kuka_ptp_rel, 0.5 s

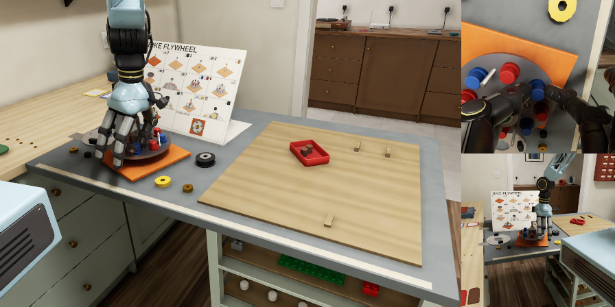R joints 25 40 34 120 -35 29 -132, 620 55 80, 1 9 -100, -97 25 2, 13, tips 0 -20 175, 30 95 176, 0 17 177, -30 97 176. Torso joints 549. Camera -69 -413 474, 84 25 -48, 28 -96 -2

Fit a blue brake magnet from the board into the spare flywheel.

PTP_REL {A1 -4.45, A2 -0.22, A3 -2.70, A4 -1.20, A5 -1.67, A6 2.88, A7 3.47}
GRIP(0.0)
